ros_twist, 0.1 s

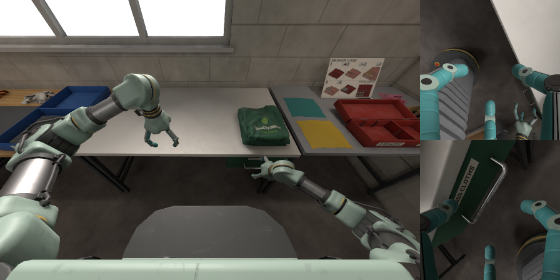R 500 -299 793, 51 0 -86, -86 0 -51, 101, tips 0 -60 147, 50 29 147, -50 29 147. L 489 182 1070, 9 -3 -100, 100 0 9, 73, tips 0 45 147, 39 -22 147, -39 -22 147. Base. Head 0 49. Camera 104 -1 1508, 66 0 -75, 0 -100 0

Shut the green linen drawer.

right_twist: {linear: {x: -0.053, y: 0.042, z: 0.118}, angular: {x: 0.01, y: 0.30, z: 0.00}}
right_gripper: {position: 0.118}
right_thumb: {thumb_x: 0.000, thumb_y: 0.000, thumb_z: 0.000}
right_index: {index_x: 0.000, index_y: 0.000, index_z: 0.000}
right_middle: {middle_x: 0.000, middle_y: 0.000, middle_z: 0.000}
left_twist: {linear: {x: 0.000, y: 0.000, z: 0.000}, angular: {x: 0.00, y: 0.00, z: 0.00}}
left_gripper: {position: 0.074}
left_thumb: {thumb_x: 0.000, thumb_y: 0.000, thumb_z: 0.000}
left_index: {index_x: 0.000, index_y: 0.000, index_z: 0.000}
left_middle: {middle_x: 0.000, middle_y: 0.000, middle_z: 0.000}
cmd_vel: {linear: {x: 0.000, y: 0.000}, angular: {z: 0.00}}
head: {pan: 0.00, tilt: 0.00}
